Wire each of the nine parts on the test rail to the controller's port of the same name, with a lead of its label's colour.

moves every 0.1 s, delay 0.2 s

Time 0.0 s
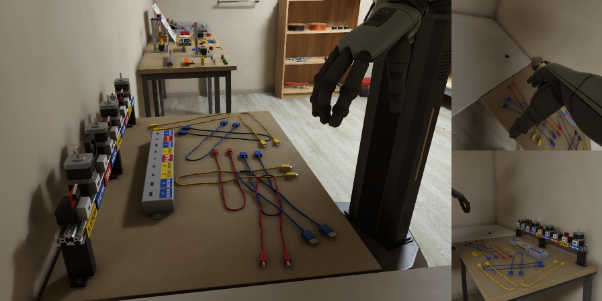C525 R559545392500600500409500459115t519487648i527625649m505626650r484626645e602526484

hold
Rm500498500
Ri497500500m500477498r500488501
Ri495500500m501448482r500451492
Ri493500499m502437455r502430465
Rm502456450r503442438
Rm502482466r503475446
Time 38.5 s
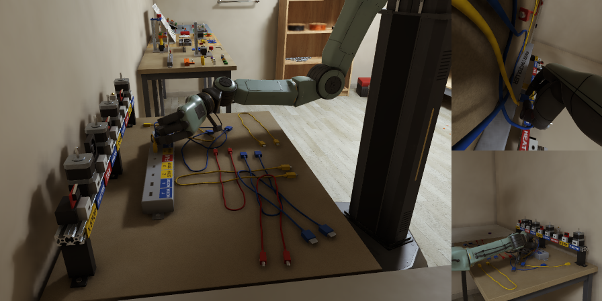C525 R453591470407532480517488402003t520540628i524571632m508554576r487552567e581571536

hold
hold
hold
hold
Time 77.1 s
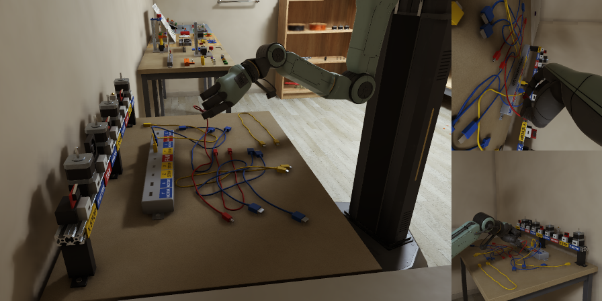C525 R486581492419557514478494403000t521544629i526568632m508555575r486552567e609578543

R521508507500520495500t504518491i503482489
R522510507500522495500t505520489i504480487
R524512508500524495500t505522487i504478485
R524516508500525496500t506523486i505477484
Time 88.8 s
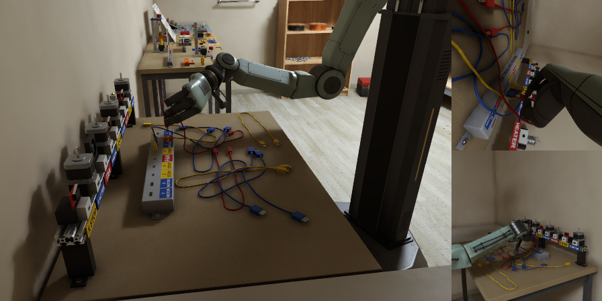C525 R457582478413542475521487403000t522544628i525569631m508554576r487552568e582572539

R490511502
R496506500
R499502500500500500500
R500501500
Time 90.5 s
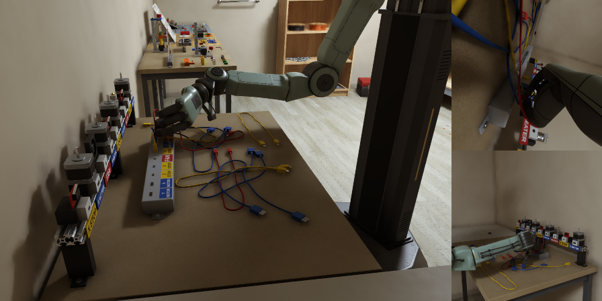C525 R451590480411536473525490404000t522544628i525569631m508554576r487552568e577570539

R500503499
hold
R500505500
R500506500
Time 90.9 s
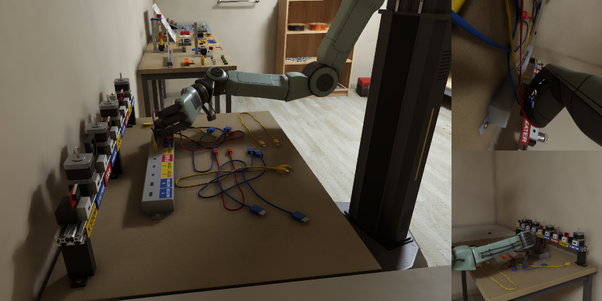C525 R451590480411536473525490404000t522544628i525569631m508554576r487552568e577570539

hold
hold
hold
R501506500
R501508500
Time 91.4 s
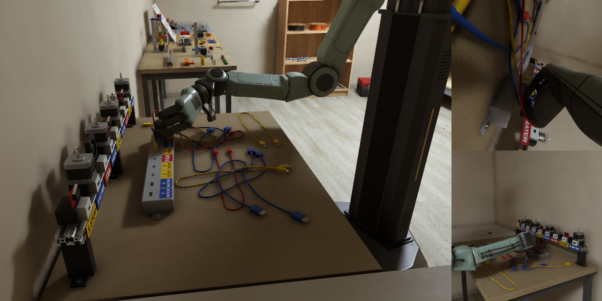C525 R451590480411536473525490404000t521544628i525569631m508554576r487552568e577570539

R500509501
R500508501
R500508501
R500508501
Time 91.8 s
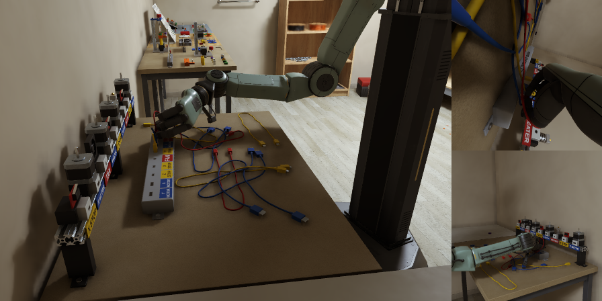C525 R451592480411536473526490404000t520545628i525569631m508554576r487552568e577570539

R500509501
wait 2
R500509501
R500510501
R500511502
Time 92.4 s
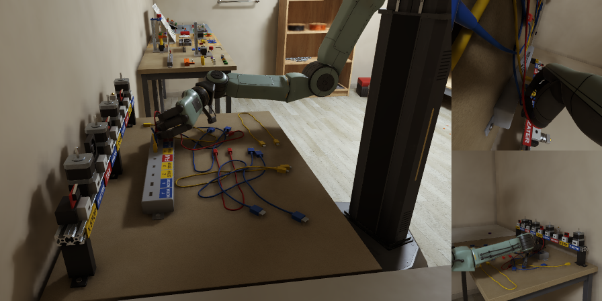C525 R451592480411535473526490404000t519545628i525569631m508554576r487552568e577570539

hold
hold
hold
hold
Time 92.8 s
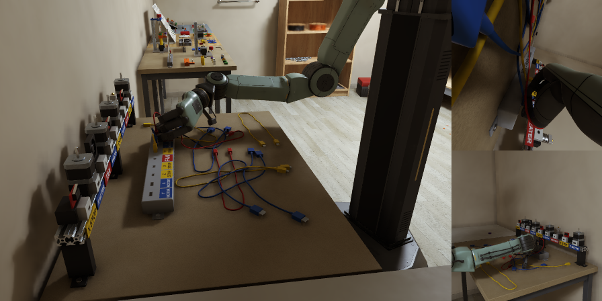C525 R451593480411536473526490404000t519545628i525569631m508554576r487552568e577570539

hold
hold
hold
hold
hold
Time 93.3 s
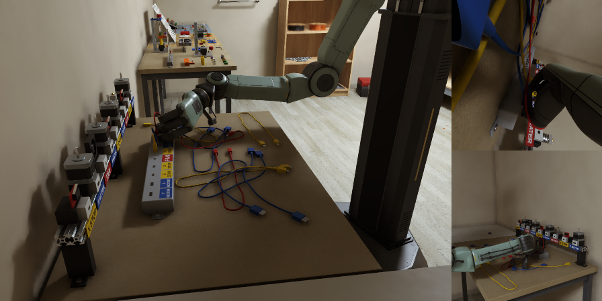C525 R451593480411536473526490404000t520545628i525569631m508554576r487552568e577570539

hold
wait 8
R499503503
R499502504
R499503504
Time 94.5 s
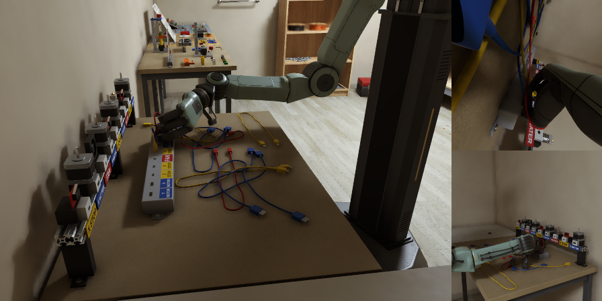C525 R451594480411536473526490404000t520545628i525569631m508554576r487552568e577570539

R499503505
R499505504t504521487i504477485
R499506503
R499507503
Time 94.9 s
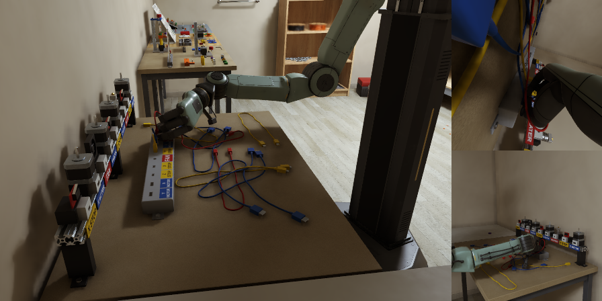C525 R451593481411536472526490404000t522545628i525570631m508554576r487552568e577570540

R499508503
hold
hold
R498506503
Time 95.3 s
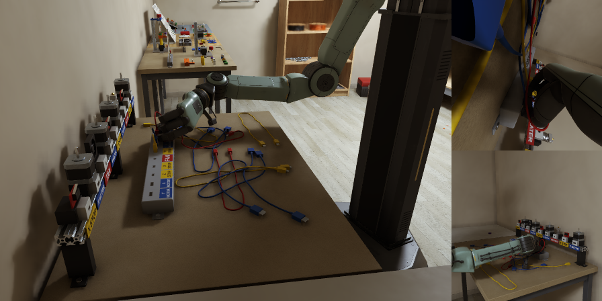C525 R452594481411536472526490404000t520545628i525570632m508554576r487552568e577570540

hold
hold
hold
hold
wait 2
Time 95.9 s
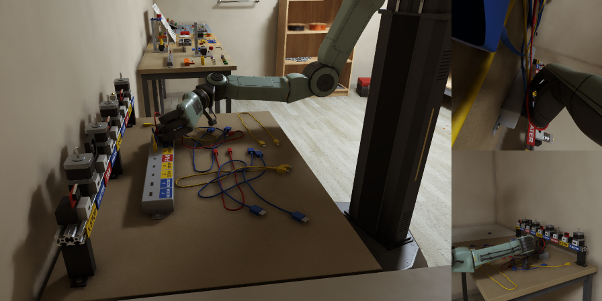C525 R452594481411536472526490404000t520546627i525570632m508554576r487552568e577570540

R499503501t505521488
R499500500t505517491i504480487m500500502r500499502
Rt503506497i501491494m500499507r500497507
R499499501501500501500t503496501i500501498m500498512r500498508
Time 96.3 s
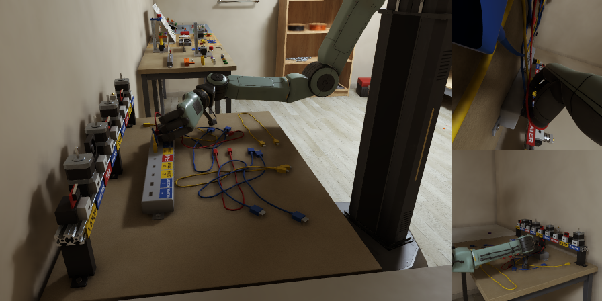C525 R452594481411536472526490404000t520546627i525570632m508554576r487552568e577570540

R499492501504500501500t502494501i500504499m500497507r500499507
R499484500507499502500t501494501m500499505r500499506
R499483497508499502500t500495501m500501503
R499489495508500502500
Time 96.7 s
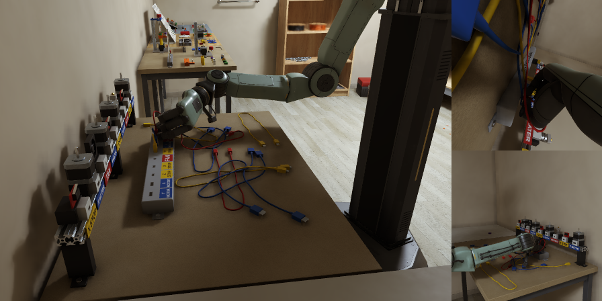C525 R451591481410536474526494404001t522541628i524572631m508551587r487549577e577570540

R499494497t500500499
Rt500501500
R500500500
hold
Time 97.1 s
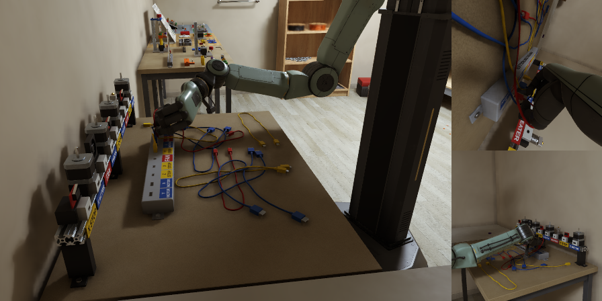C525 R451587480410536477526503404005t522539628i524574631m508552589r487548580e577570538

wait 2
R500500501
Rt500501500i500498500
Rt500505500i500495500
hold
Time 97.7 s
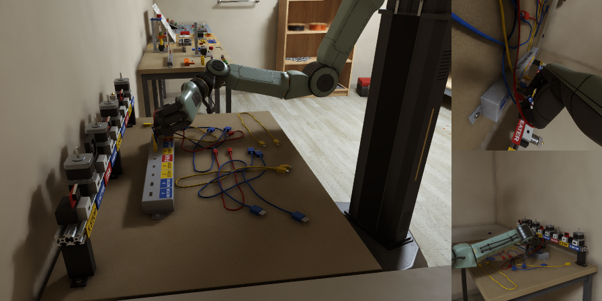C525 R451587480410536477526503404005t522539629i524574631m508552589r487548580e577570538

Rt500504500i501495500
Rt500503500i501495500
Rt500503500i501495500
Rt500504499i500495499
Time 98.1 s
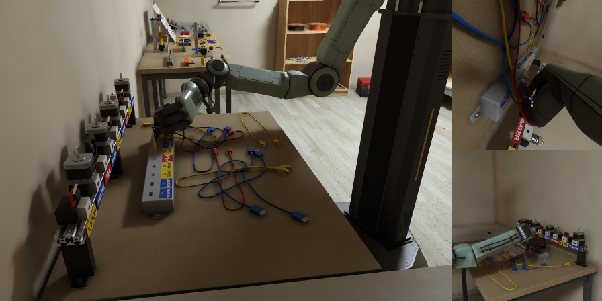C525 R451587480410536477526503404000t522544629i524569631m508552589r487548580e577570538

Rt500505499i500495499
Rt501504498i501496498
Ri501495497m500500498r500500498
Rt501505497i501494497
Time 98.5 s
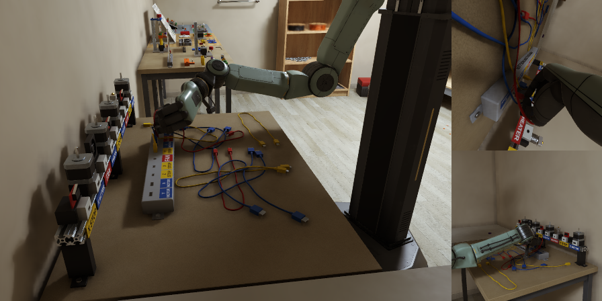C525 R451587480410536477526503404000t522546629i525564631m508552589r487548580e577570538

R500502500t501506497m500500497r500500497
R500504501i501494497
R501505501t501507496i501493496m500500498r500500498
R502507500m500500498
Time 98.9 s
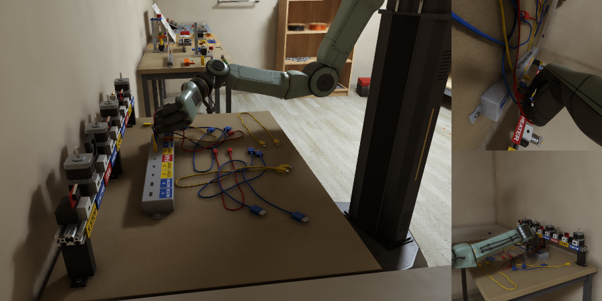C525 R451587480410536477526503404000t522546629i525564631m508552587r487548578e577570538

R502509500t502508496i502492495r500501499
R502510500i502491495
R501511500t502509495m500500499r500500499
R501513500t502510495i502490494r500500499
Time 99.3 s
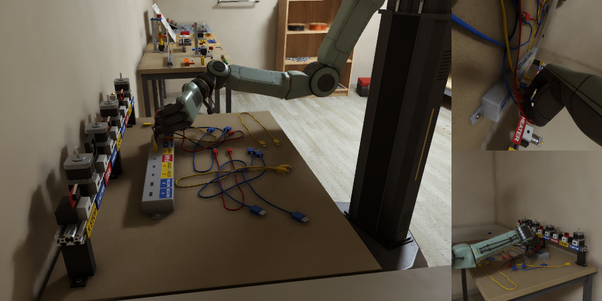C525 R451588480409535477526503404000t522546629i525564631m508553585r487549576e577570538

R501514500
R501515501t502511494i502489493m500500499
R500514501
Rt502512493i501487492r500500499
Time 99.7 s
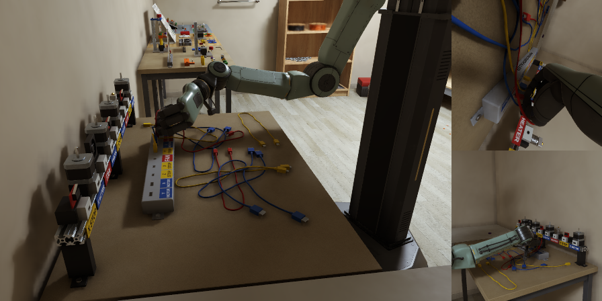C525 R452588480409535476526503404000t522547629i526564632m508553584r487549574e577570538

hold
hold
Rt503513493i503486492m500500499
R501511500
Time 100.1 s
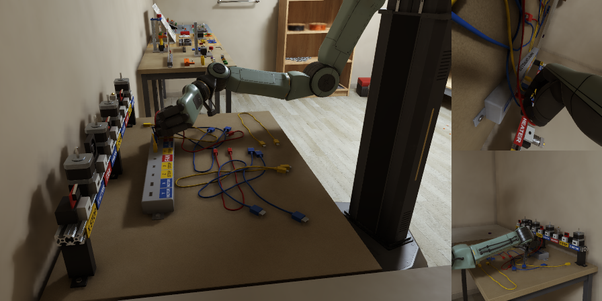C525 R451589480409535476526503403000t521547629i525564631m508553583r487549574e577570538

R501506500t503509495i502491494m500500501r500500501
R500501500t502499498i500502497m500499504r500499504
R500499499t501493500i499509499m500498505r500499506
R501498499t501492501i499510500m500499504
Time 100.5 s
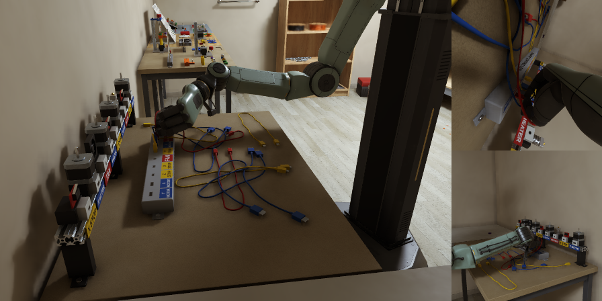C525 R452589480409535477526503404000t521547629i525564632m508553583r487549574e577570538

R503496500t500493501m499500503
R505495502t500497500i500502500m499501502
R510493503
R515490504m500501501
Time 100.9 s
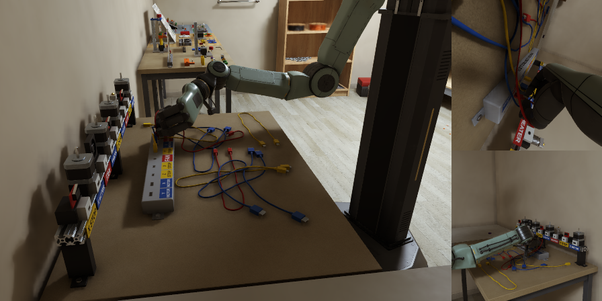C525 R452588480410536477526503404004t522540629i524574631m508551588r487548579e578570538

R519484505
R520480505
R516485504
R509491502
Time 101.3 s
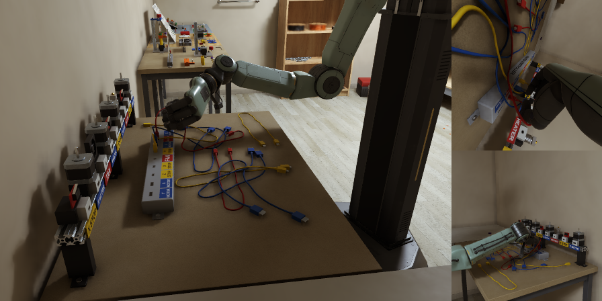C525 R458583481410536477526503404005t522539628i524574631m508552590r487548580e583572540

R504496501
hold
hold
hold
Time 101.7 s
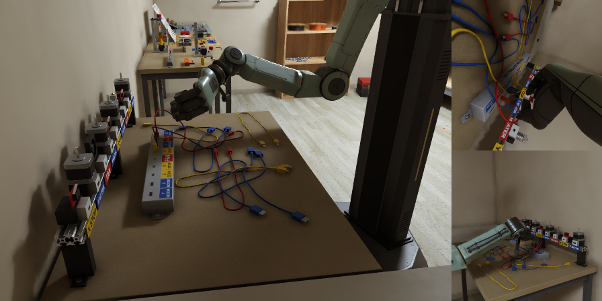C525 R463579483410536477526503404005t522539629i524574630m508552590r487548580e587574540

hold
R500500501 B500500501
B500500502
R499500502 B500500503
R499500502 B500500504
R499500503500501500500 B500500505
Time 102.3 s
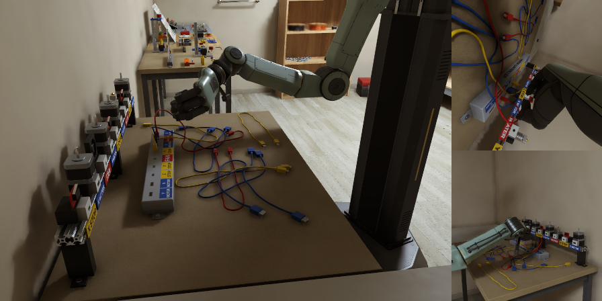C525 R463578483410536476527503404005t522539629i524574630m508552590r487548580e587574540

R498500504 B500500506
R498500505500501500500 B500500506
R498500506 B500500507
R497500507501501500500 B500500508
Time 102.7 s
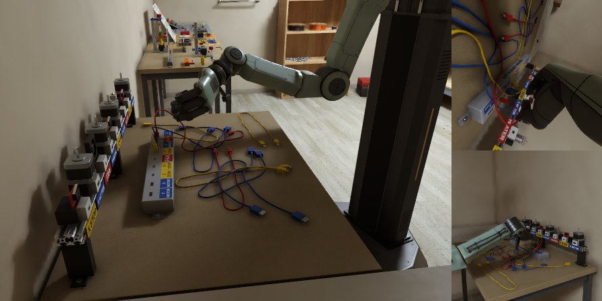C525 R464578482410536476527503404005t522539629i524574630m508552590r487548580e587574540

R496500508501502500500 B500500509
R496500509500502500500 B500500510
R496500510500502500500 B500500511
R496500511500502500500 B500500512
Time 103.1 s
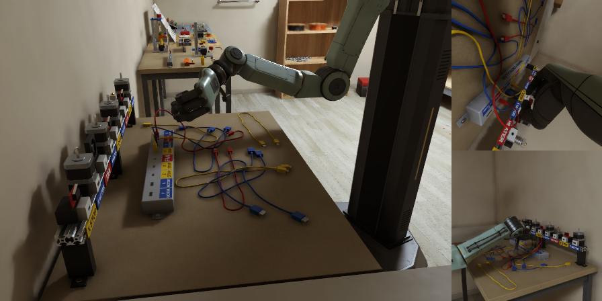C525 R464578481410536476528504404005t522539629i524574630m508552590r487548580e587574539

R495499513500502500500 B500500512
R494500514500502500500 B500500513
R494500514500503500500 B500500514
R494500515500503500500 B500500515
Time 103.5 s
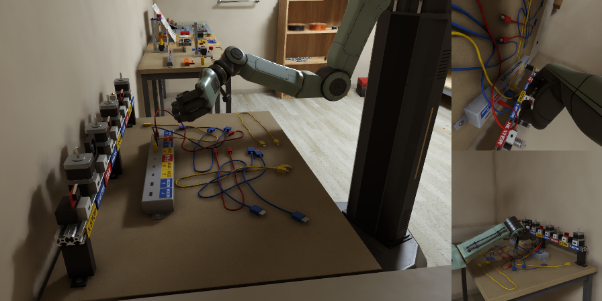C525 R464578480410536475528504404005t522539629i524574630m508552590r487548580e587574539

R493500516500503500500 B500500515
R493500517500503500500 B500500516
R493500518500503500500 B500500517
R492500518500504500500 B500500517
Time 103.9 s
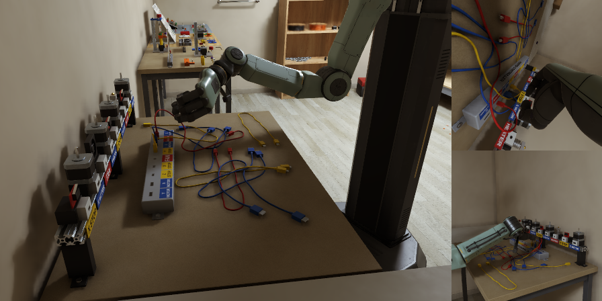C525 R465578479410536474529503404005t522539629i524574630m508552590r487548580e587573538

R492500519500504500500 B500500518
R492500520500504500500 B500500519
R491500520500503500500 B500500519
R491500522500504500500 B500500520
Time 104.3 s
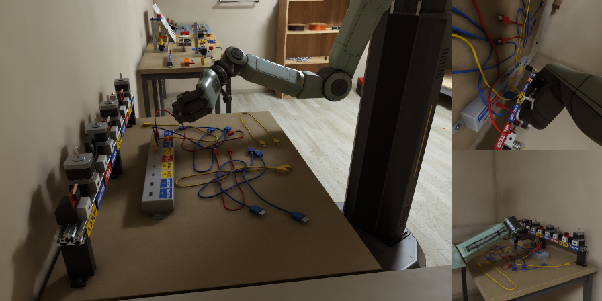C525 R465578478410536474529503404005t522539629i524574630m508552590r487548580e587573537

R491500523500504500500 B500500520
R491501523501504500500 B500500521
R490500523501504500500 B500500521
R489500524500505500500 B500500522
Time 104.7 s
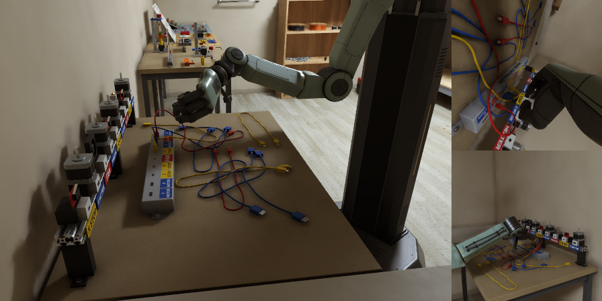C525 R466578478411536474530503405005t522539629i524574630m508552590r487548580e588573536

R489500524500505500500 B500500522
R489500525500505500500 B500500523
R489500525500504500500 B500500523
R489500526500504500500 B500500524
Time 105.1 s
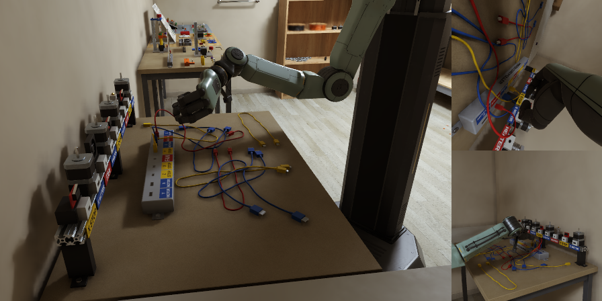C525 R466578477411536474530504405005t522539629i524574630m508552590r487548580e588573535

R489500527500505500500 B500500524
R489500527500505500500 B500500524
R488499528500505500500 B500500524
R487499528500506500500 B500500524
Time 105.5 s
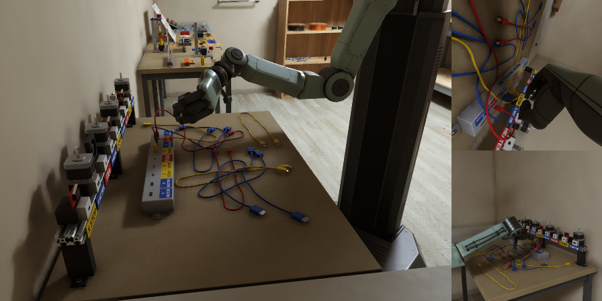C525 R466579476411536473530503405005t522539629i524574630m508552590r487548580e588573534

R488500528501506500500 B500500524
R488500528501505500500 B500500525
R488500528500505500500 B500500525
R488500528500505500500 B500500525
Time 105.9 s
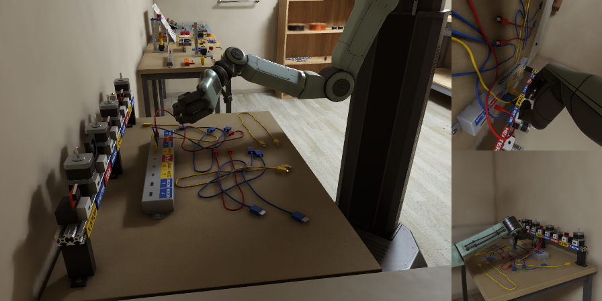C525 R466578477411537473530504405005t522539629i524574630m508552590r487548580e588573533

R488500528500505500500 B500500525
R488500529500505500500 B500500525
R488500529500506500500 B500500525
R488500528500506500500 B500500525
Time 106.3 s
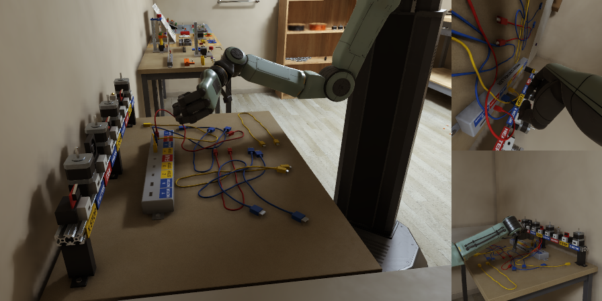C525 R466578476411536473531503405005t522539629i524574630m508552590r487548580e588572533

R488500529500505500500 B500500525
R488500529500505500500 B500500524
R487500528501505500500 B500500524
R487500528501505500500 B500500524
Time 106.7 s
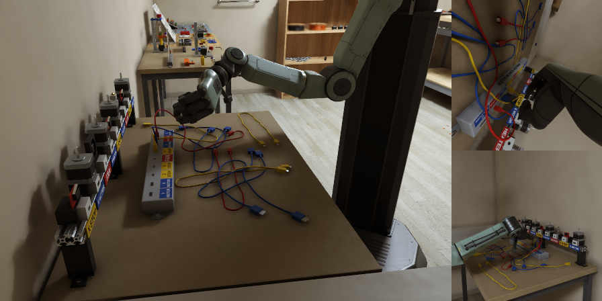C525 R466578476411536473530503405005t522539629i524574630m508552590r487548580e589572532

R488500528500505500500 B500500524
R489500528500506500500 B500500524
R488500528500506501500 B500500523
R488500527500505501500 B500500523
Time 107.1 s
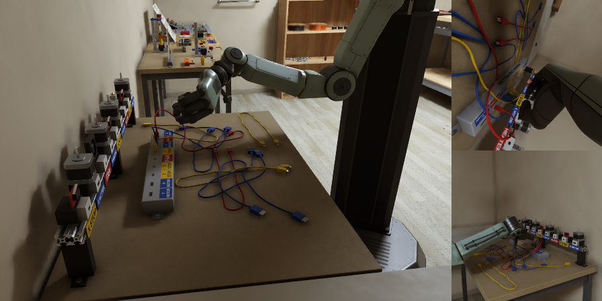C525 R466579477411537473530503405005t522539629i524574630m508552590r487548580e589571531

R489500527500505500500 B500500523
R489500527500505500500 B500500522
R489500526501505500500 B500500521
R489500526501504500500 B500500521
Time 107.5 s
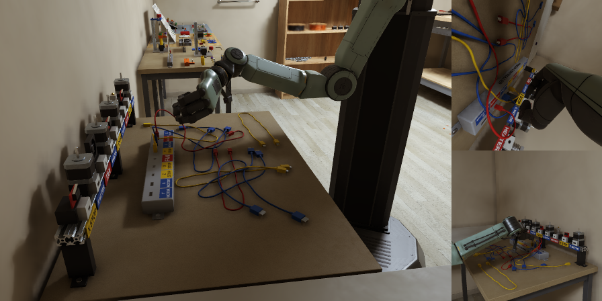C525 R466578477411536473530503405005t522539629i524574630m508552590r487548580e589571531

R489500525500504500500 B500500522
R490500524500505500500 B500500521
R490499524500505500500 B500500520
R490499524500504500500 B500500519
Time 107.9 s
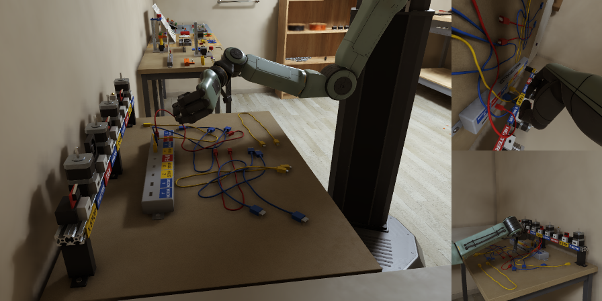C525 R466579477411536473530504405005t522539629i524574630m508552590r487548580e589570531

R490500523500504500500 B500500518
R490500522500504500500 B500500518
R491500522500504500500 B500500517
R492500521500504500500 B500500517
